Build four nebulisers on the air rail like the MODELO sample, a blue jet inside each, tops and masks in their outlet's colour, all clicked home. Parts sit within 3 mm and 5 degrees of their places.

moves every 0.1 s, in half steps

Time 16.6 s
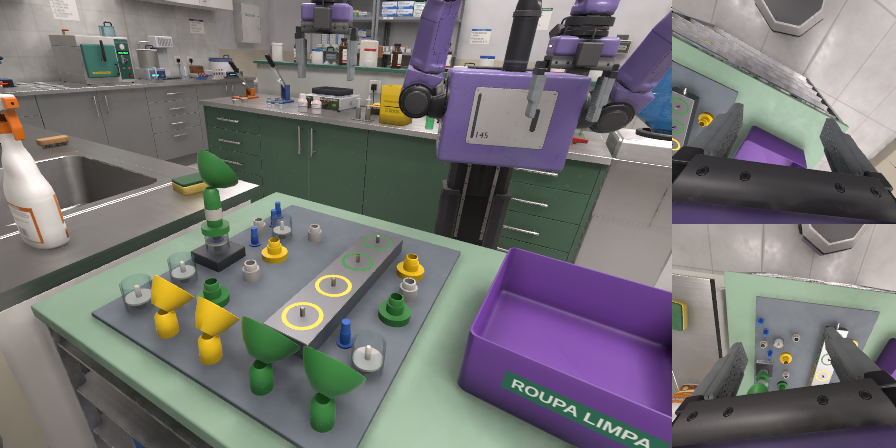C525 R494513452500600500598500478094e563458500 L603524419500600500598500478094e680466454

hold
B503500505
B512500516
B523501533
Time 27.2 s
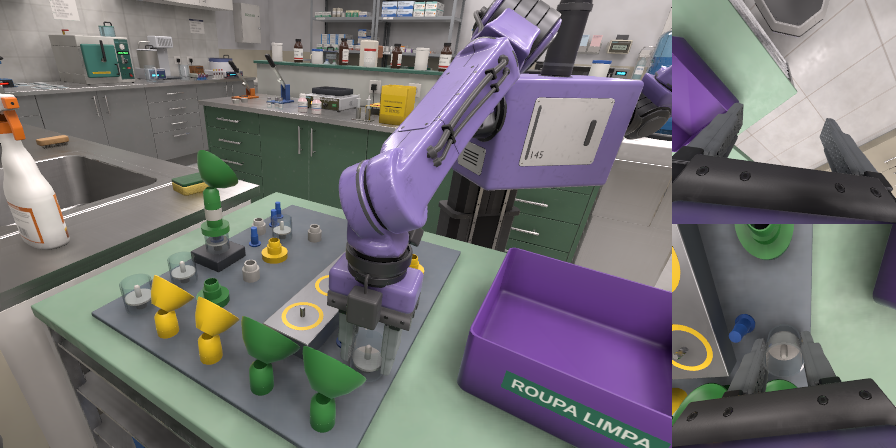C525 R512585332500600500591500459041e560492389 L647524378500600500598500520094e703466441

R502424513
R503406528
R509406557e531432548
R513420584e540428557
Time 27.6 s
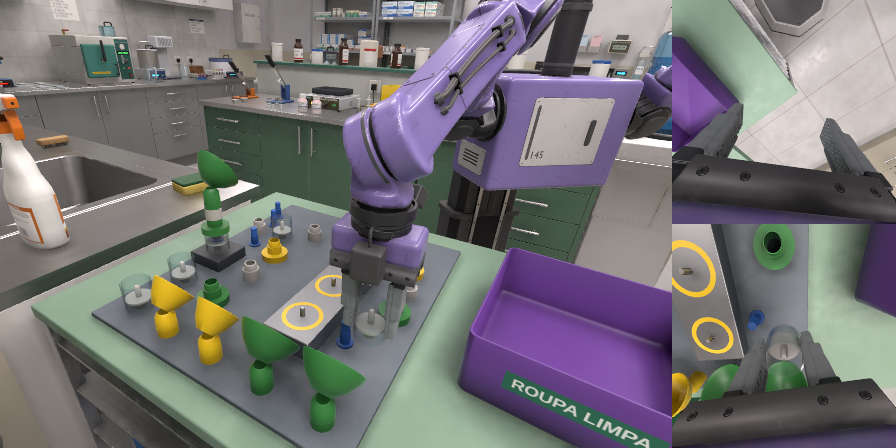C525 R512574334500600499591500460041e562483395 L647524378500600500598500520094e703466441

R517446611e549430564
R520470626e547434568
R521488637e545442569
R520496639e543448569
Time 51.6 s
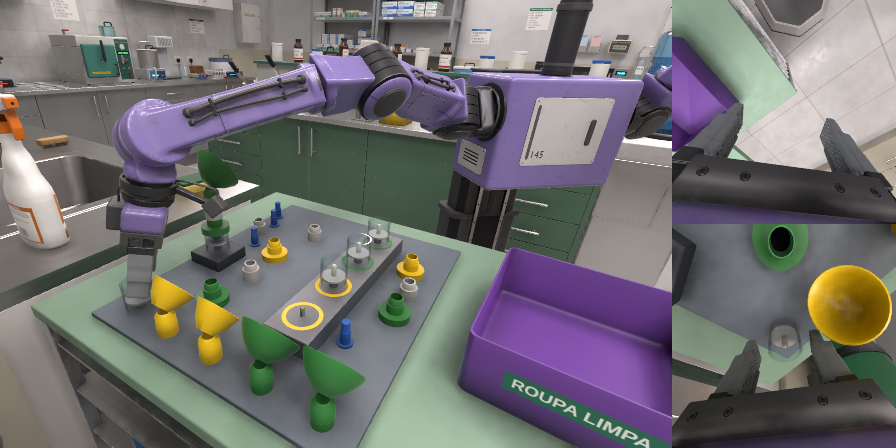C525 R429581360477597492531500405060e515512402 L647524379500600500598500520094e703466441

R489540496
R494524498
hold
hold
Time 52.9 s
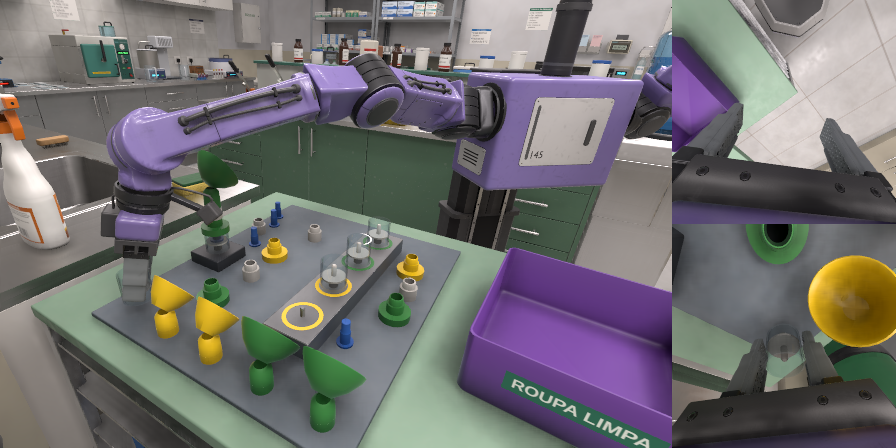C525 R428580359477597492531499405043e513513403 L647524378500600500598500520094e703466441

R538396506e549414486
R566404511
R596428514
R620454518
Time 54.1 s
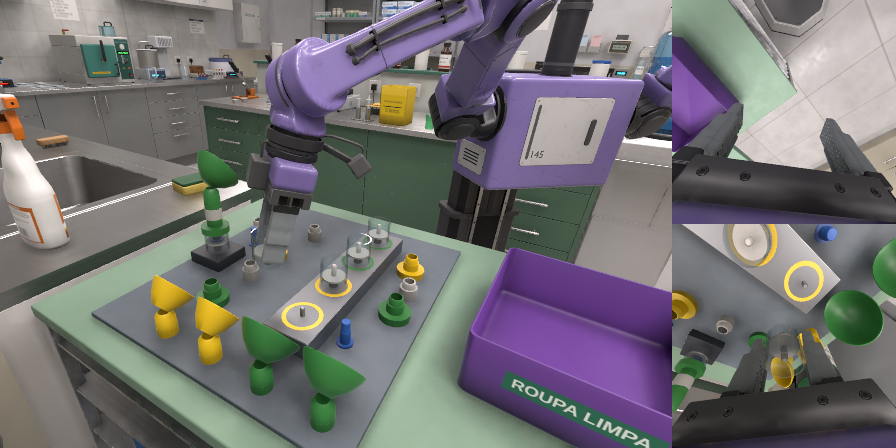C525 R481562353477597492531500405043e562481396 L647524378500600500598500520094e703466441

R572564458e543530476
R542566476
R516550490
R505526497500500500500
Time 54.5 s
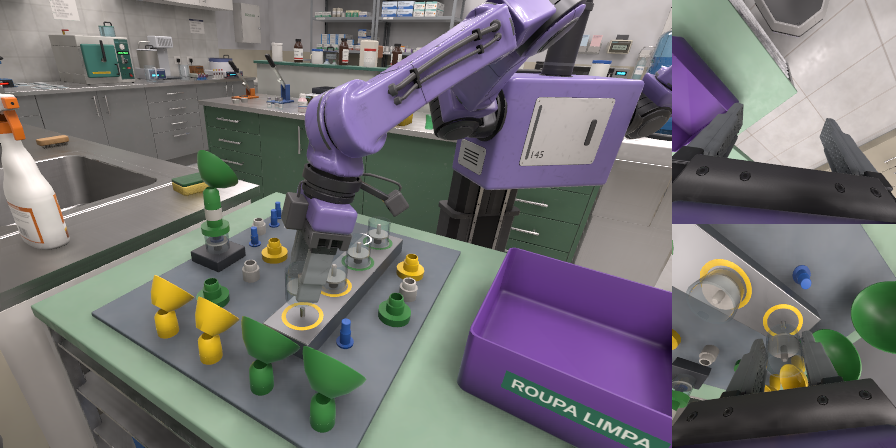C525 R490572347477597493531500405043e568485393 L647524378500600500598500520094e703466441

hold
hold
hold
hold
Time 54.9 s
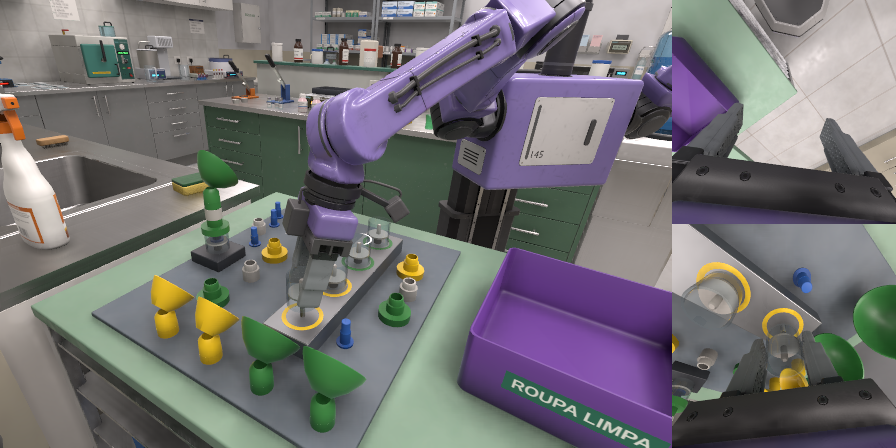C525 R490573347477597492531500405043e568486393 L647524379500600500598500520094e703466441

R498506499
R498510499499500502500
R500516500
R500518500
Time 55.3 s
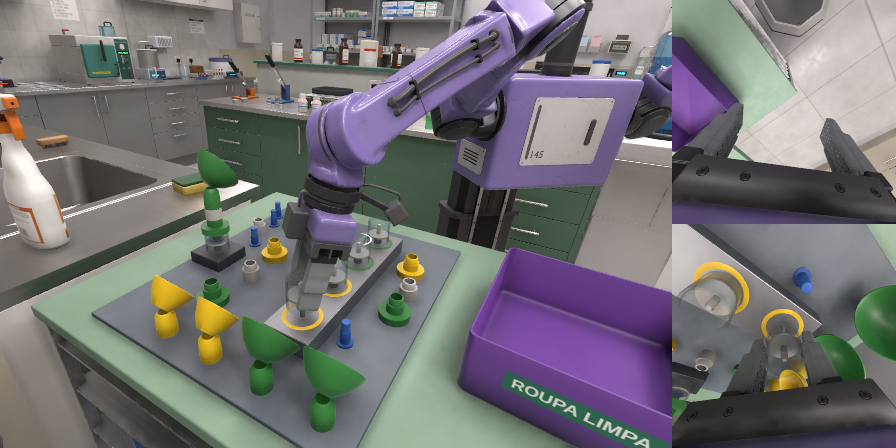C525 R490574347476597492531500405043e568486392 L647524379500600500598500520094e703466441

R500522500
R500526500
R496528499
R495528496
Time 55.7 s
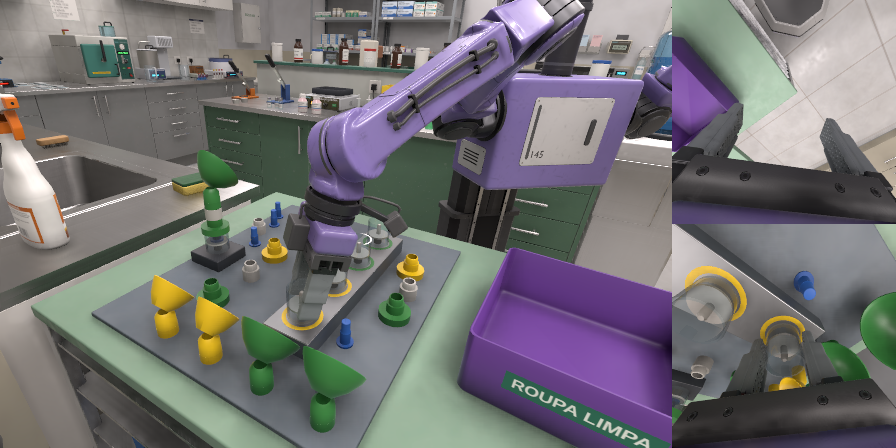C525 R490578347476597492531500405043e567488391 L647524378500600500598500520094e703466441

R493530496
R492536493
R492538493
hold
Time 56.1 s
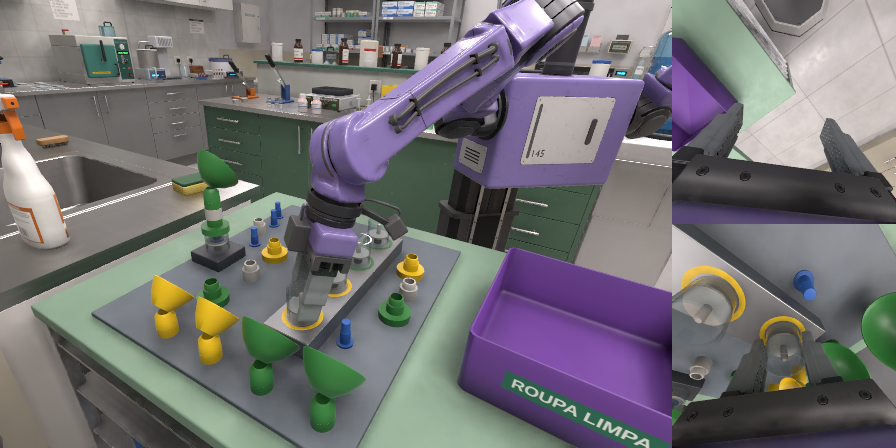C525 R490578347474596491531499405043e566489391 L648524380500600499598501520094e703466441

R490536492
hold
hold
R495522496
R498510499
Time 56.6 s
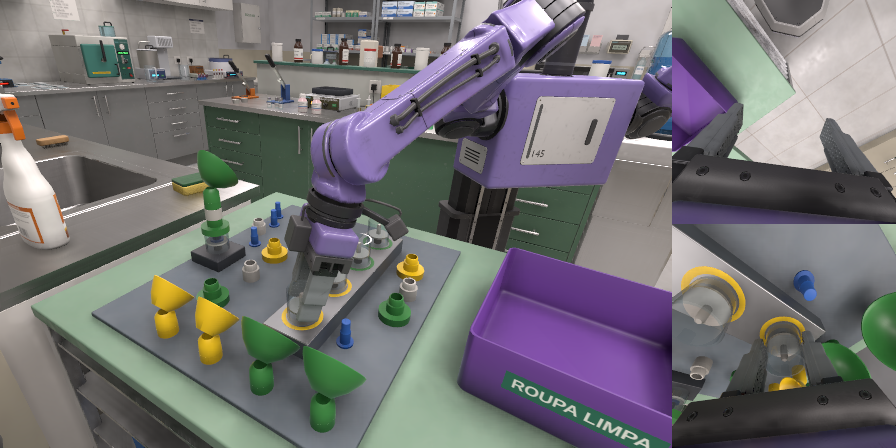C525 R490578347474596491531500405043e566489390 L648524380500600499598500520094e703466441

R502502501
R501496503
hold
R501494503
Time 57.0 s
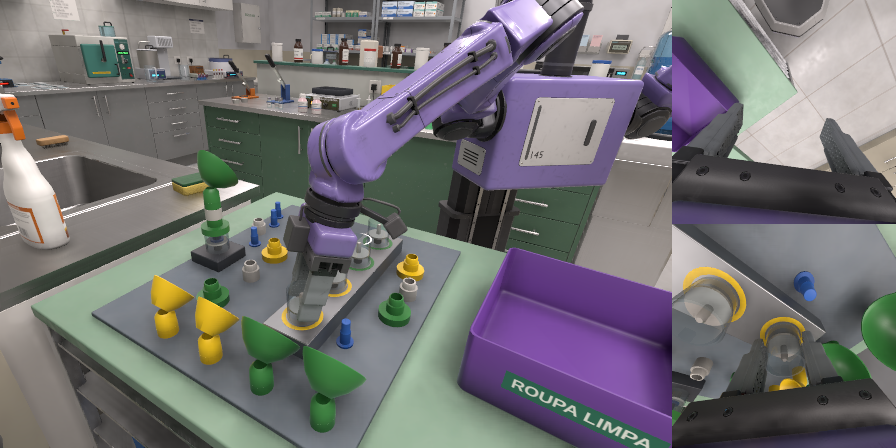C525 R490578347476597492531500405043e567487392 L647524378500600500598500520094e703466441

hold
hold
R501496503500500500512
hold
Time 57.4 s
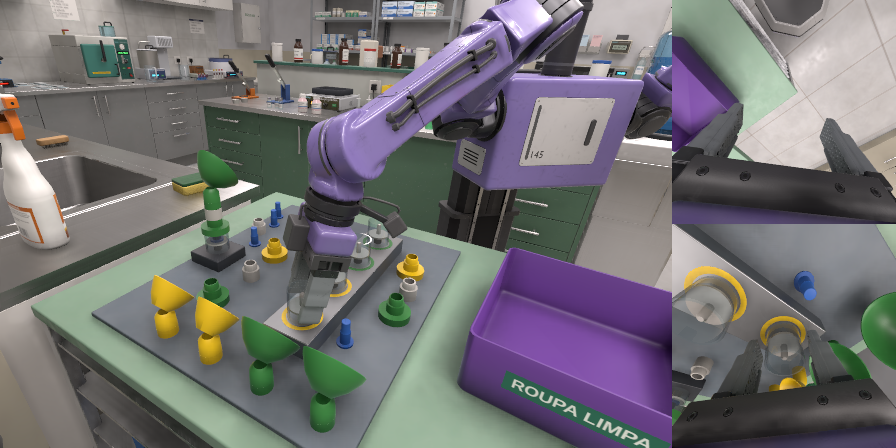C525 R490578347476597492531500405055e567487392 L647524378500600500598500520094e703466441

R502498501
hold
R501498498
R502480501
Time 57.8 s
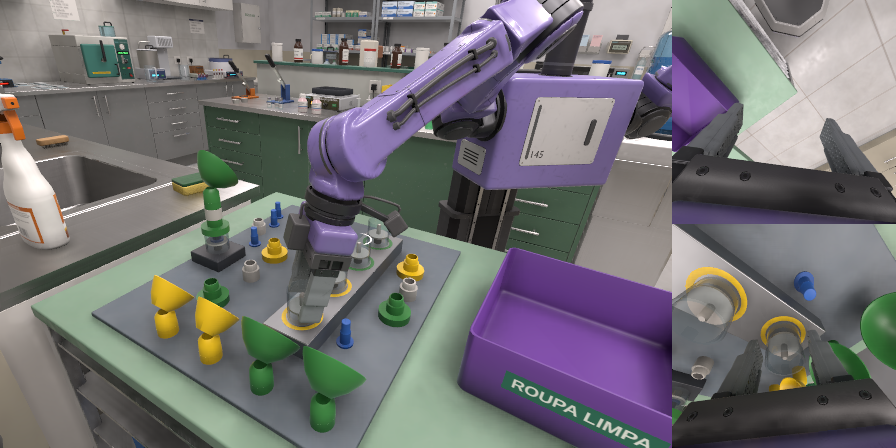C525 R490578347476597492531500405055e567487392 L647524378500600500598500520094e703466441

R505456504e515486511
R508428509
R509408518501500498472
R509400539
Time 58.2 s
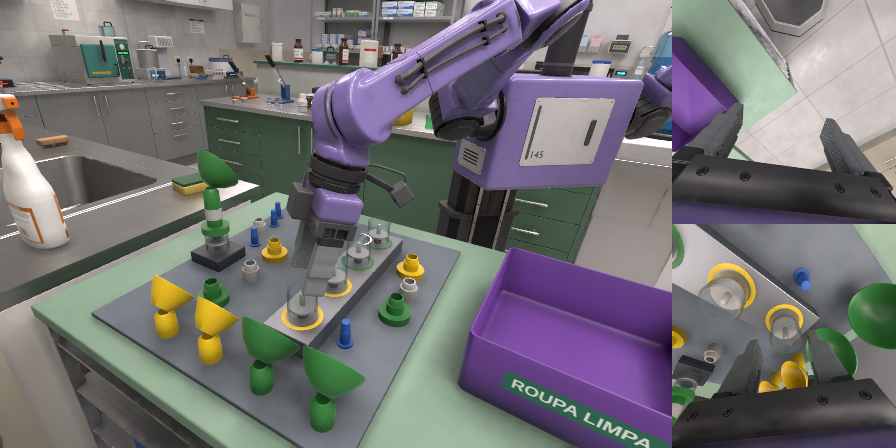C525 R491568348476597492531500405055e570483395 L647524378500600500598500520094e703466441

R507408563504500495500
R504432592504500493500e519448552
R499456613503500490500e513452550
R496478629503500490500
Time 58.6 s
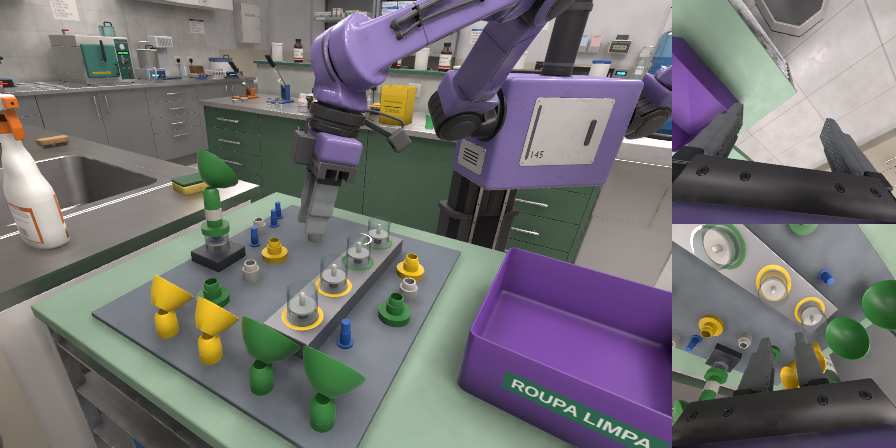C525 R492555364480598493531500405027e573474403 L647524379500600500598500520094e703466441

R492492634504500489500
R487500637506500489500
R479502636506500489500
R471502636506500489500e467474538
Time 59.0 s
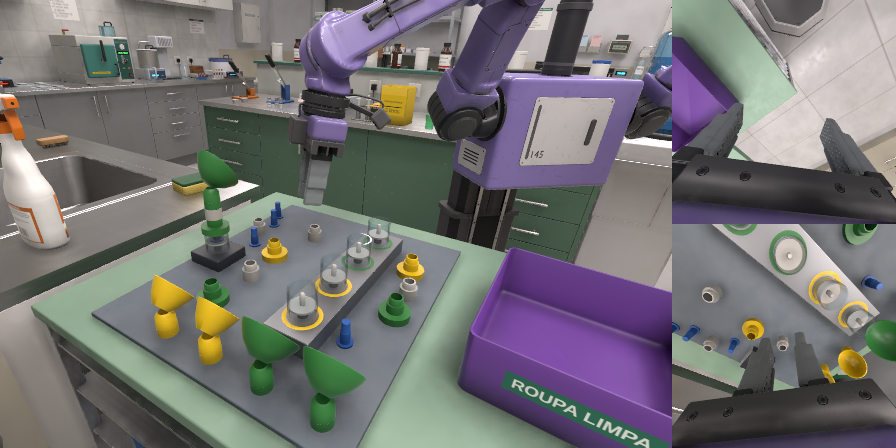C525 R489554386486599495531500405027e571467412 L647524379500600500598500520094e703466441

R463502633504500489500e455478534
R454502630504500489500
R447502626504500489500
R439504623506500489500e425492524
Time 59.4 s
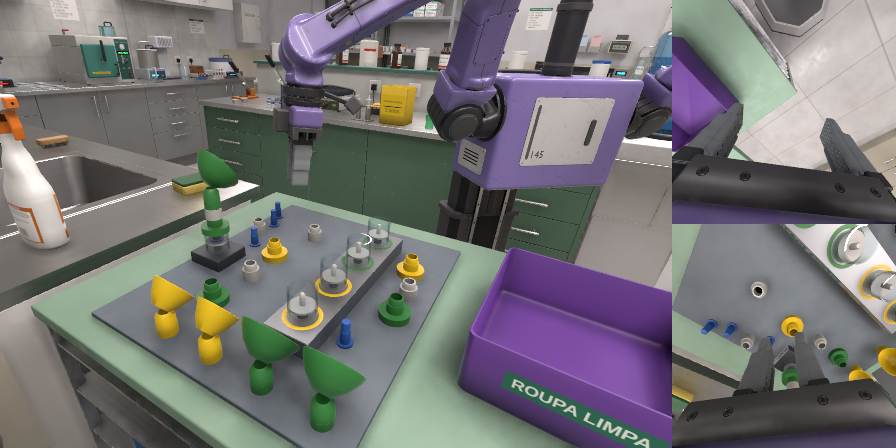C525 R482554407493600496531499405027e563464418 L647524378500600500598500520094e703466441

R434508619506500489500e420506506
R434522613505500491500e414516499
R437540604505500491500e411526490
R448568582e411536484
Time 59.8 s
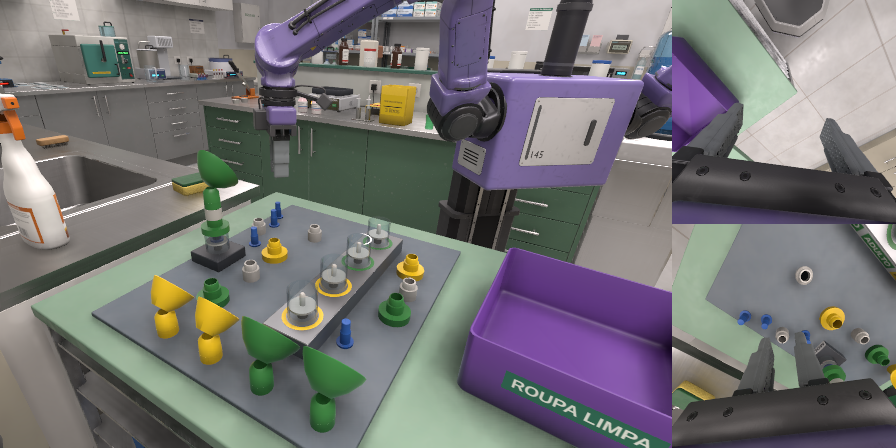C525 R471558425499600499531499405027e549465419 L647524379500600500598500520094e703466441

R461588561503500497500e418538482
R478592537503500499500
R487578519
R496550507
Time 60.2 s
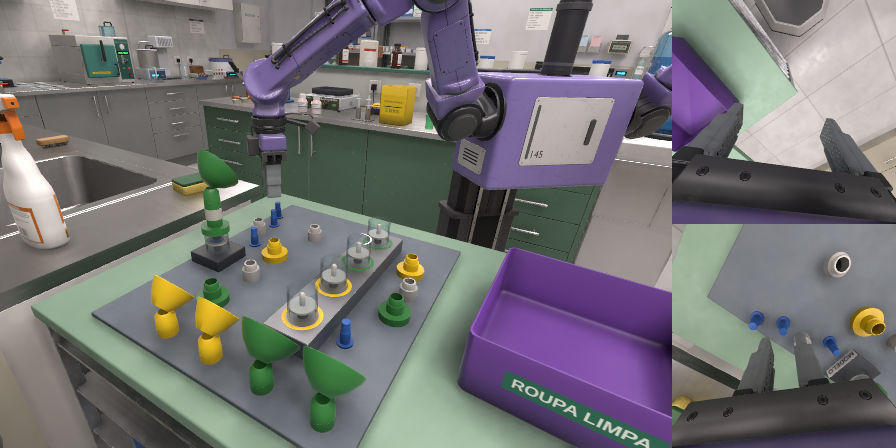C525 R467572432500600500531500405027e536470417 L647524378500600500598500520094e703466441

hold
hold
R502500501
hold
hold
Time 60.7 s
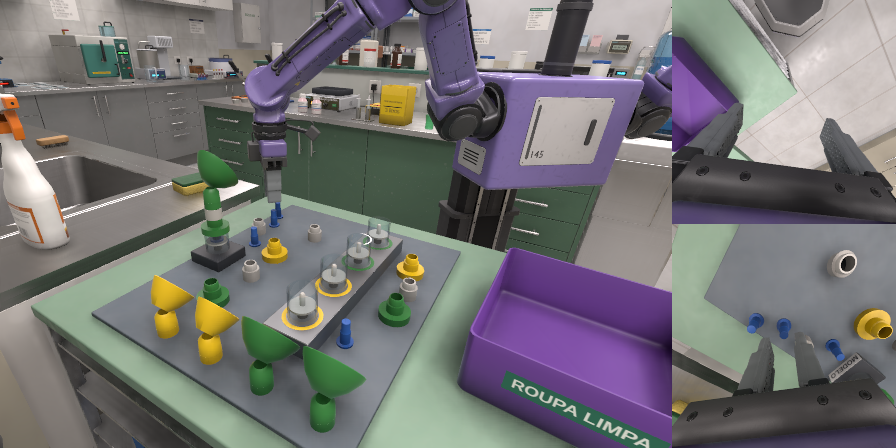C525 R467574432500600500531500405027e535471417 L647524379500600500598500520094e703466441

R500518500
R500536500
R502550501
R500550500
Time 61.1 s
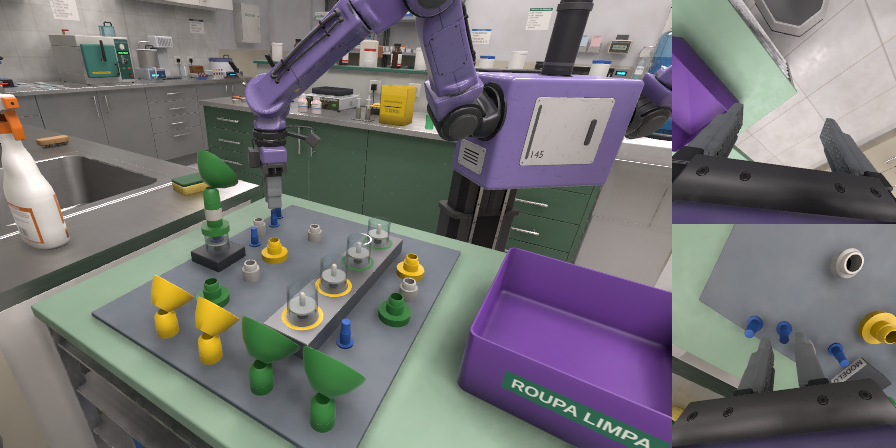C525 R467578432500600500531500405027e533473417 L647524379500600500598500520094e703466441

R500536500
hold
hold
R502500501500500500472
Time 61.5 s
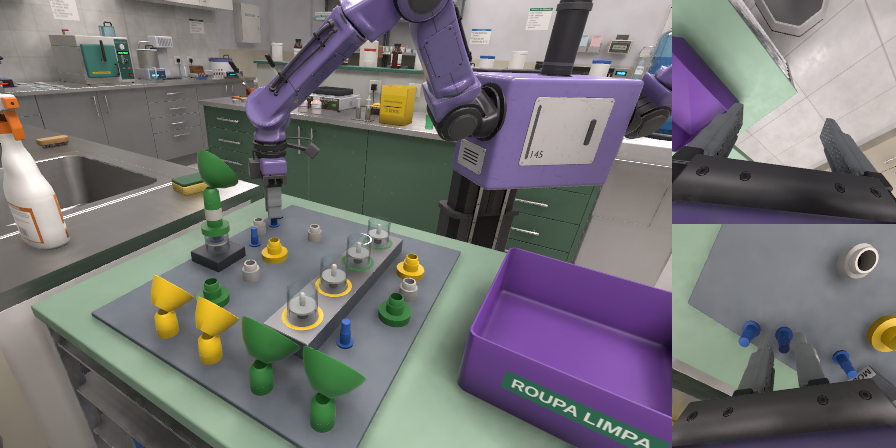C525 R467583432500600500531500405027e530474417 L647524378500600500598500520094e703466441

hold
hold
hold
hold
Re496492518
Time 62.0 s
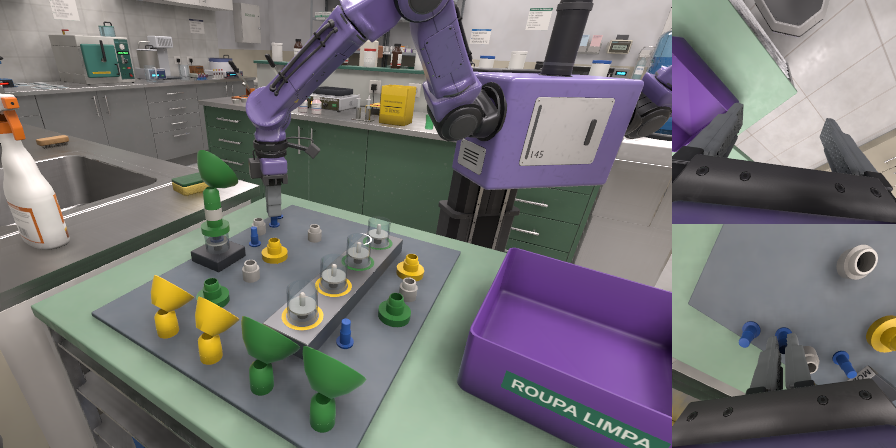C525 R467583432500600500531500405010e530474417 L647524378500600500598500520094e703466441

Re493482542
Re488474561
Re486474569
R500498500e487478565
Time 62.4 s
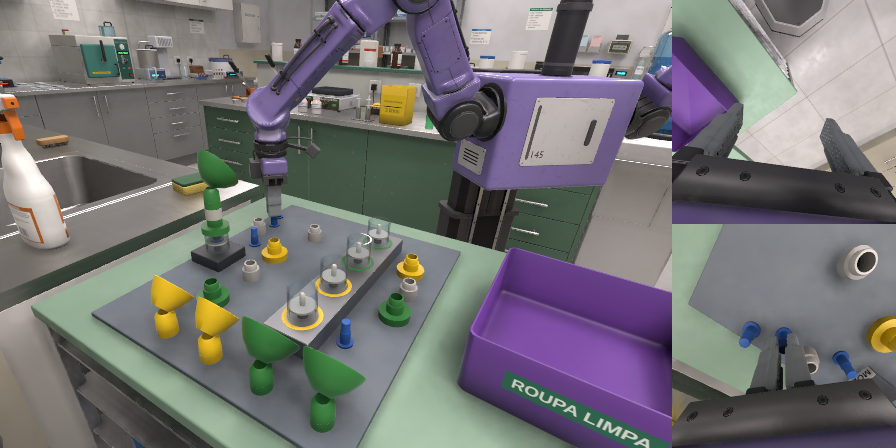C525 R467583432500600500531500405010e529471425 L647524379500600500598500520094e703466441

R500482500e501480549
R501460498e518478529
R503432499
R508410494
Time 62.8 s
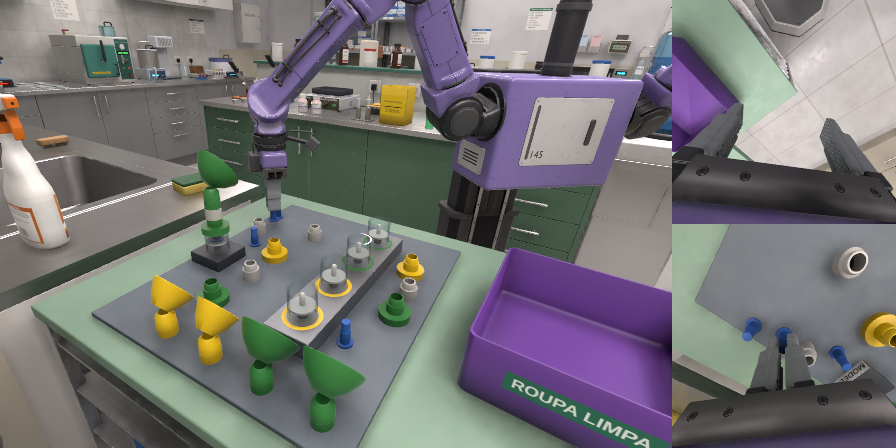C525 R467578431500600500531500405010e530467432 L647524378500600500598500520094e703466441

R525400489
R543402478
R569424463
R589446451
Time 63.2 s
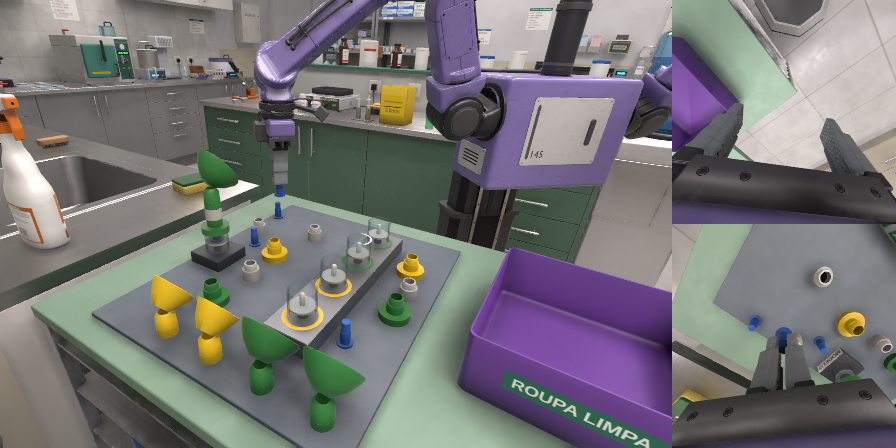C525 R473562429499600500531500405010e544461432 L647524379500600500598500520094e703466441

R605472442
R613486438
R618498435
R620500436
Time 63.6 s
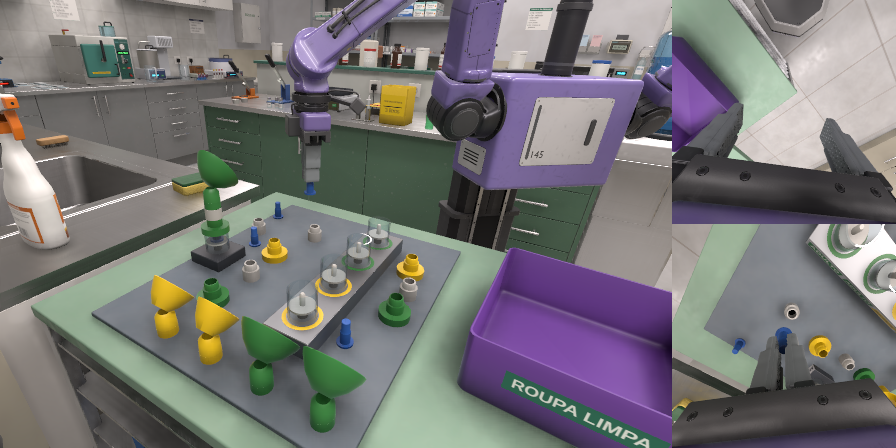C525 R491558419499600500531500405010e561458430 L647524378500600500598500520094e703466441

R620502436
R619502438e604510502
R617504437
R612508440e596522502
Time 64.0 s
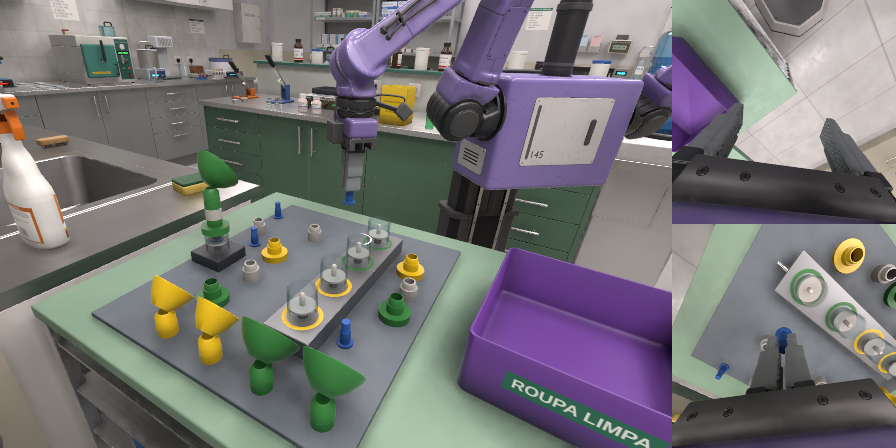C525 R510558408499600500531501405010e579460430 L647524379500600500598500520094e703466441

R587522453e567520494
R556536470
R528534486
R510522495
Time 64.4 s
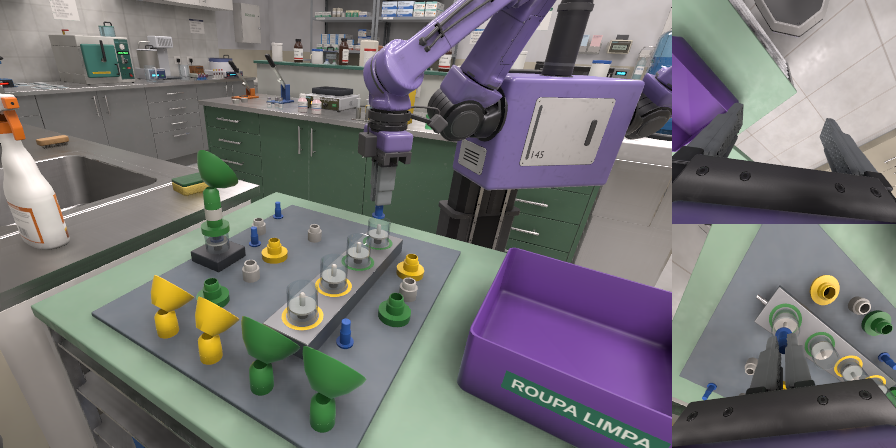C525 R522562402500600500531500405010e587462429 L647524378500600500598500520094e703466441

R503510499
hold
hold
hold
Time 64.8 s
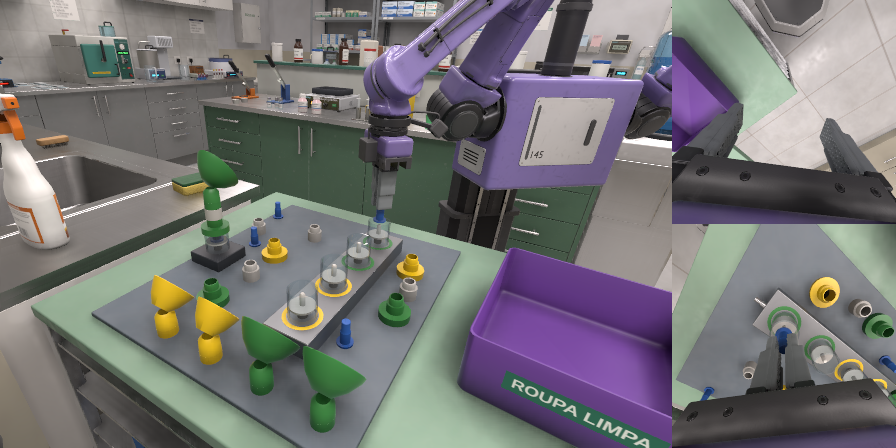C525 R522563402500600500531500405010e587462429 L647524379500600500598500520094e703466441

R500506500
R500510500499500497500
R500516500
R500518500
